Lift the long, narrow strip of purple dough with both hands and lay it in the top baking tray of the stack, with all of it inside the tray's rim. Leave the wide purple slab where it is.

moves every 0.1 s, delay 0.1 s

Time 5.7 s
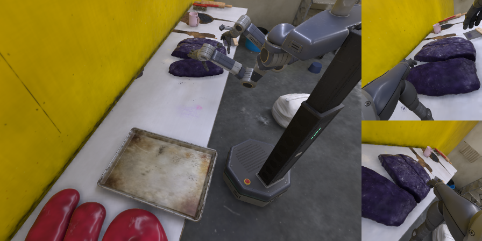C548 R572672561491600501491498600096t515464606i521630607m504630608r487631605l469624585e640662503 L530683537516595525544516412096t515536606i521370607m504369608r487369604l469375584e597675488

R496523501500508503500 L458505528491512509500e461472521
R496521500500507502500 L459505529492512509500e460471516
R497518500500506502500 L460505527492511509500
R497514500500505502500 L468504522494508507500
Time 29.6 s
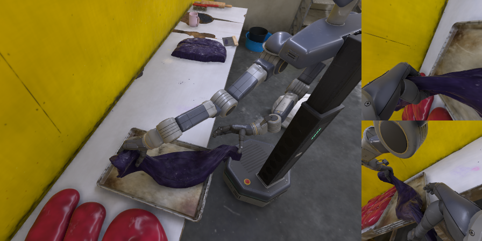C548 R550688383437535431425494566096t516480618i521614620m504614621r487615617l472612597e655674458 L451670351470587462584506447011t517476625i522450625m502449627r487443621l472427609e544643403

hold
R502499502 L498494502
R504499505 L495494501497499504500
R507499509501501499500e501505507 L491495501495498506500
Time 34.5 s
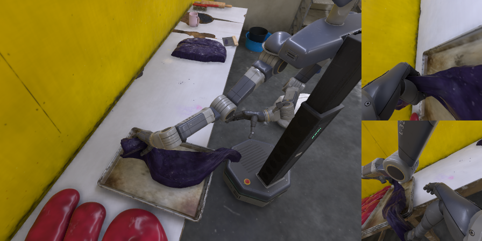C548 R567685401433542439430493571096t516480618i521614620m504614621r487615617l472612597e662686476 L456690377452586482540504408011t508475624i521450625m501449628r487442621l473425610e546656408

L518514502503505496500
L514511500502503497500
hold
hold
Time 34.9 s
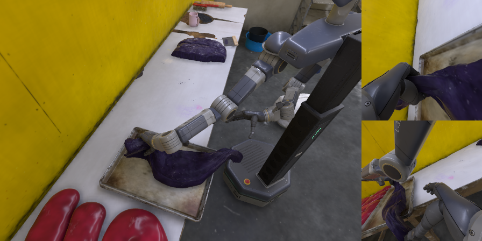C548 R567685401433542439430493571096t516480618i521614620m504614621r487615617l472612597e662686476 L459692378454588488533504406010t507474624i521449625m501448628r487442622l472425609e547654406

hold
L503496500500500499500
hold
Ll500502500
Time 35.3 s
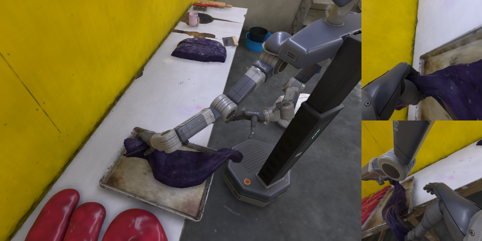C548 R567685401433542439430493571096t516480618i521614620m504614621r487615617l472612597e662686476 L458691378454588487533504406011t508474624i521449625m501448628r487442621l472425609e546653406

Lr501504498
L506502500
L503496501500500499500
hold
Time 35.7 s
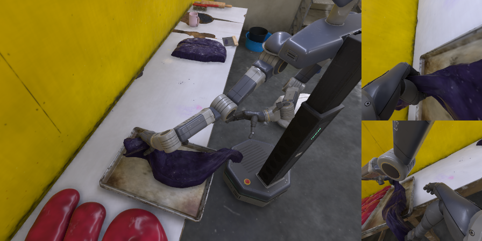C548 R567685401433542439430493571096t516480618i521614620m504614621r487615617l472612597e662686476 L459691378454588487533504406011t508475624i521449625m501449628r488442621l473426609e546653406

L504499500
R502499500
hold
hold
R501499507501499500500 L504501500500500501500t510460485i498517492m504513493r500502499l500501500
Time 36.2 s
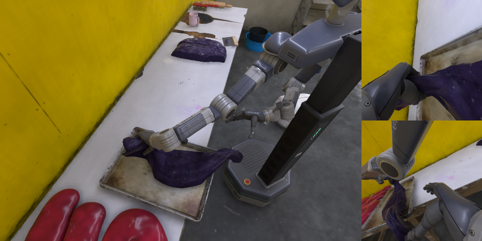C548 R567685401433542439430493571096t516480618i521614620m504614621r487615617l472612597e662686476 L458690378455588487533503406011t509475624i521449625m501449628r488442621l473426609e546652406

R500500516501497500500 Lt507479495i499499499m501498498r500490502l500493501
R499500528501494500500 Lt506510502i500471503m500468501r499474503l500483499
R497499537501492499500 Lt506528500i500461500m498457498r500469501l500480497
R496498543502491499500 Lt506533499i500466499m500467497l501486496
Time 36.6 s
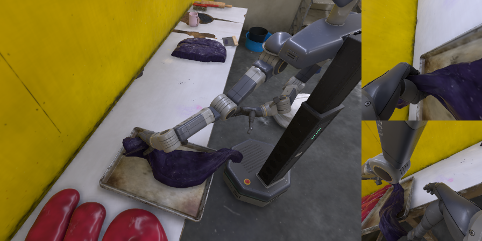C548 R566685410438544435426493567096t516480618i521614620m504614621r487615617l472612597e665689481 L458691378454588487532503405030t510477625i521433628m503431629r487425624l472413609e546652406

R496498545502490499500 L505500500501499500500t507528497i500478497m500485497r501486498l500492497
R495497546502490499500 L507504498t502511498i500490498m500493498r500491498
R494496545502490499500 L510507498501499500500t499500500i500496499r500494499l499499500
R493496545502490499500 L509499499t498495501
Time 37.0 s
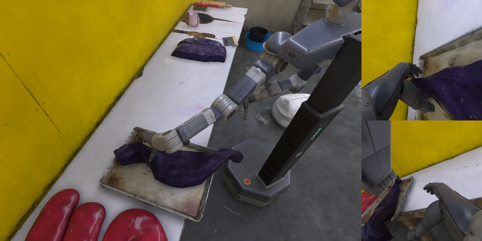C548 R564684430449547428417493555096t516480618i521614620m504614621r487615617l472612597e673692492 L460692378454588488533504406089t516508623i521403625m504405625r488404622l472402606e547654406

R493494545502489499500 L507489500501499500500t499496501
R493493544503489499500 L507480500503493501500
R493492544503490500500 L510477501506487501500
R492493544502490499500 L512477501507484501500
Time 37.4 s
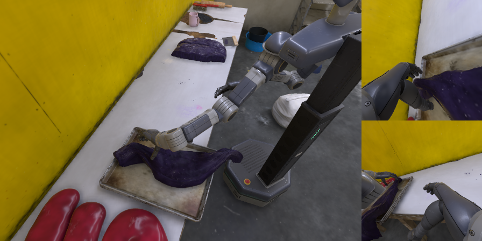C548 R561682450461550423409492541096t516480618i521614620m504614621r487615617l472612597e673692500 L463687378454588487540508409085t515503624i521404625m504403625r488402622l472402606e548658407

R491491543502489499500 L513477500507484502500e501515516
R491490543502489499500 L515479500507484502500
R490490543502490499500 L516481500507484501500
R490489542502490499500 L518482499507484501500
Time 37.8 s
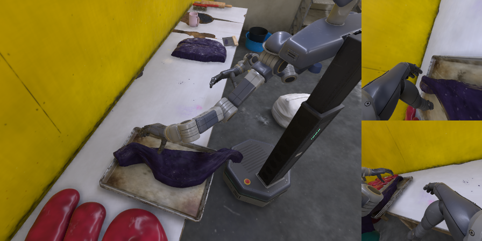C548 R557678469475553419404493526096t516480618i521614620m504614621r487615617l472612597e668688511 L469677378456589486561518423085t515503625i521404625m504403625r488402622l472402606e550666414

R490488541502490499500 L519482498507484502500
R490487539502491499500 L520484498507484502500
R490488534502492499500 L521486499507484501500
R493490525502494499500 L522487499507484501500
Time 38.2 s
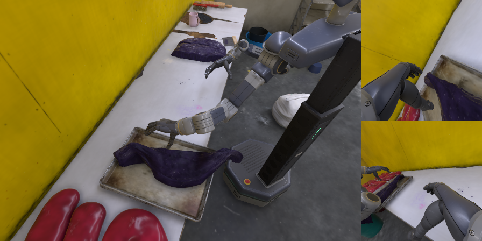C548 R552673487488556418401494511096t516480618i521614620m504614621r487615617l472612597e658679521 L477670377457589484578527443085t515503625i521404625m504403625r488402622l472402606e553672418

R496493516501496500500 L523488498507484502500
R499496508 L525490497507484501500
L525490498507484501500
L525491498507484502500
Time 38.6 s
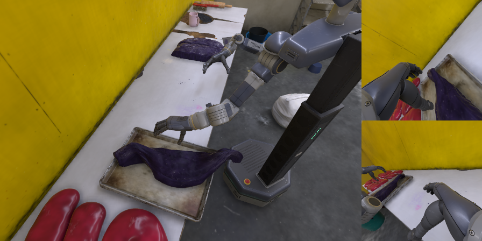C548 R551671494492557418400495506096t516480618i521614620m504614621r487615617l472612597e653673525 L488665377460590483588534468085t515503625i521404625m504403625r488402622l472402606e556677423

R501500499 L526493498507485502500
L527494498507484501500
L527495498507484501500
L528496498507484501500
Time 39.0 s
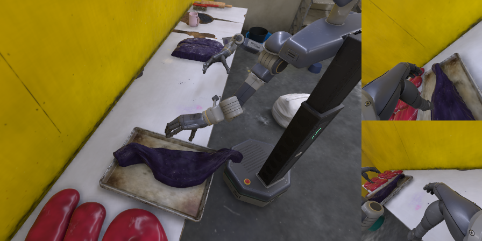C548 R551671494492557418400495506096t516480618i521614620m504614621r487615617l472612597e653673525 L499662376461591483592538494085t515503625i521404625m504403625r488402622l472402606e560681427

L528497498507484501500
L528498498507484501500
L529499498506485501500
L529500498506484501500
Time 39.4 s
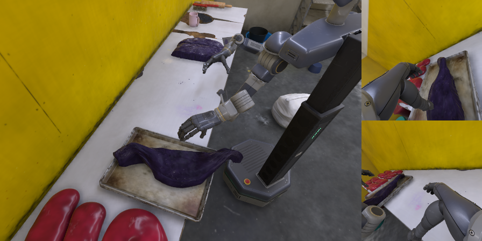C548 R551671494492557418400495506096t516480618i521614620m504614621r487615617l472612597e653673525 L511661375464592484589539521085t515503625i521404625m504403625r488402622l472402606e564684431

L529500499507484502500
L529501499507484502500
L529502499507484501500
L529503499507484501500
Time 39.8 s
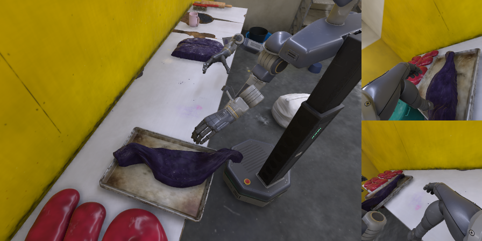C548 R551671494492557418400495506096t516480618i521614620m504614621r487615617l472612597e653673525 L524662375465592484580538547085t515503625i521404625m504403625r488402622l472402606e568687434

L529504499507484501500
L528504499507485501500
L528504499507484502500
L528505500507484502500
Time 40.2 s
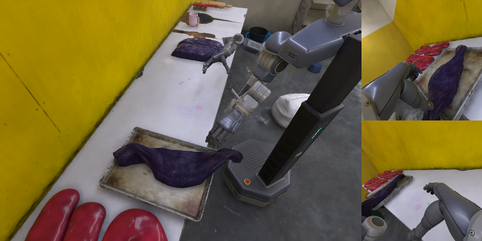C548 R551671494492557418400495506096t516480618i521614620m504614621r487615617l472612597e653673525 L536664375467593486565534569085t515503625i521404625m504403625r488402622l472402606e572690437

L528506500507484501500
L527506500507484501500
L526507501507484501500
L525507501507484501500
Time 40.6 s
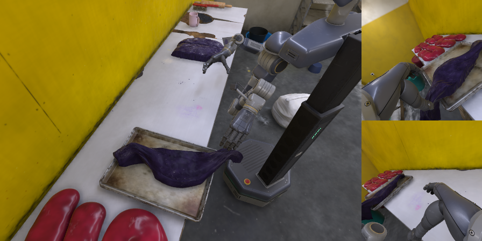C548 R551671494492557418400495506096t516480618i521614620m504614621r487615617l472612597e653673525 L548667375468594487544527586085t515503625i521404625m504403625r488402622l472402606e577692440

L523506501507484501500
L519506501507484502500
L514505500507484502500
L511503500507484501500
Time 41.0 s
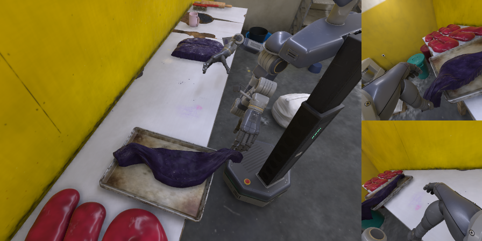C548 R551671494492557418400495506096t516480618i521614620m504614621r487615617l472612597e653673525 L557670376468594490521518596085t515503625i521404625m504403625r488402622l472402606e581693442

L507502500507486501500
L504500500504491501500
hold
hold
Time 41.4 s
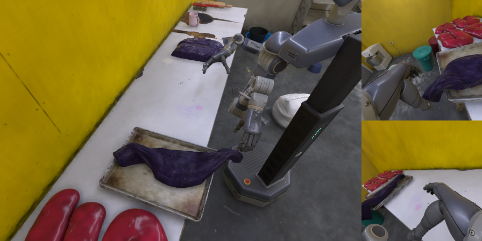C548 R550671494492557418400495506096t516480618i521614620m504614621r487615617l472612597e653673525 L559670376468594491503510599085t515503625i521404625m504403625r488402622l472402606e578692443

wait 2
L501500499
R502500499
L501500499
L501500499
hold
R501499499
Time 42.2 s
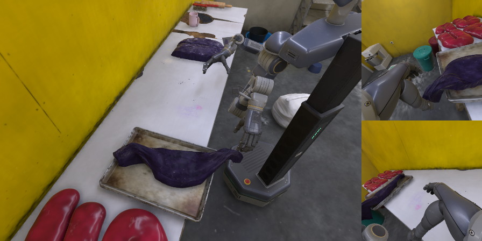C548 R551671494492557418400495506096t516480618i521614620m504614621r487615617l472612597e653673525 L559671376469595491503510599085t515503625i521404625m504403625r488402622l472402606e578692443

L501501499t500496500i500505500m500505500r500504500l500502501
L499509496501503502500i500506500r500505500l501507503
L497518494502505504500t500496500i500506500m500505500r500505500
L497524494502504504500t500496500i500504500m500505500r500505500l500504502
L498527495501504504500t500496500r500504500l500502501
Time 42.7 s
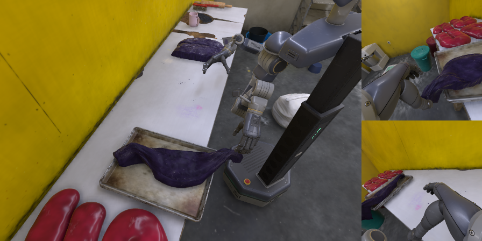C548 R551671493492557418400495506096t516480618i521614620m504614621r487615617l472612597e653673525 L557675374466594494507509599076t515499625i521409625m504408625r488407622l473408608e584694445

L499527496t500498500i500503500m500501500
L501526498t500490500i500506500m500503500
L501525499500500501500t500498500i500501500m500501500
L501523499i500498500
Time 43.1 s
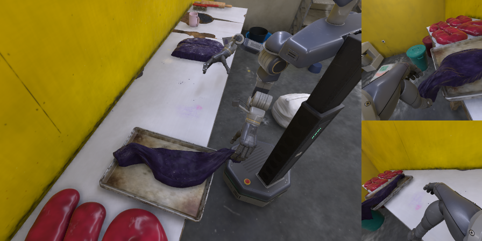C548 R551671493492557418400495506096t516480618i521614620m504614621r487615617l472612597e653673525 L556687373463593496510508599067t515494625i521414625m504411625r488411622l473410609e605696450

L501519500
L501516500t500502500
L501513500
L502509499
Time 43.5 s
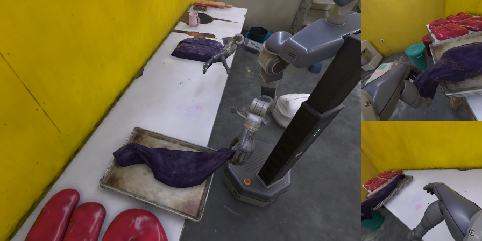C548 R551671493492557418400495506096t516480618i521614620m504614621r487615617l472612597e653673525 L556696373462592497511508599067t515494625i521412625m504412625r488411622l473410609e620693453

L502504499
L501501500
hold
hold
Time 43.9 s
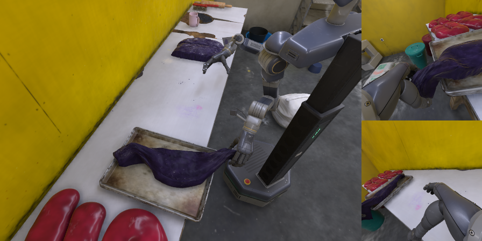C548 R551671493492557418400495506096t516480618i521614620m504614621r487615617l472612597e653673525 L556699373462592496510508599067t515494625i521412625m504412625r488411622l473410609e623692453

Lt500497500i500505500m500504500r500504500l500504500
Lt500496500i500506500m500505500r500505500
Li500506500m500505500r500505500l500505500
Lt500496500i500505500m500505500r500505500l499505500
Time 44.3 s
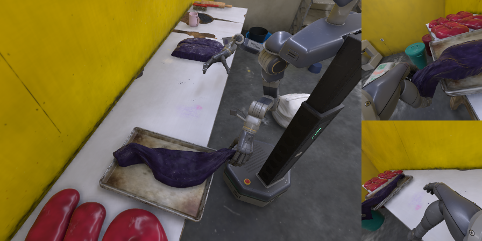C548 R551671493492557418400495506096t516480618i521614620m504614621r487615617l472612597e653673525 L556699373462592496510508599060t515492625i521417625m504416625r488415622l473414609e623692453

Lt500496500i500505500m500505500r500505500l499505500
Li500505500m500505500r500505500l500505500
Lt500496500i500505500m500505500r500505500l500505500
Lt500496500i500505500m500505500r500505500l500505500
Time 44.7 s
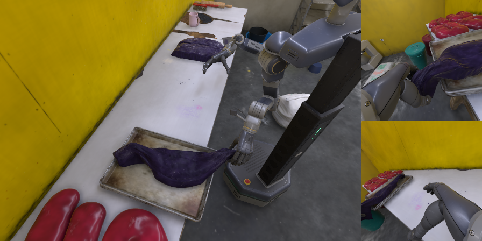C548 R551671493492557418400495506096t516480618i521614620m504614621r487615617l472612597e653673525 L556699373462592496510508599050t515488625i521423625m504422625r488421622l473420609e623692453

Lt500496500i500504500m500505500r500505500l500505500
Lt500495500i500504500m500505500r500505500l500505500
Lt500495500i500504500m500505500r500505500l500505500
Lt500495500i500505500m500505500r500505500l500505500
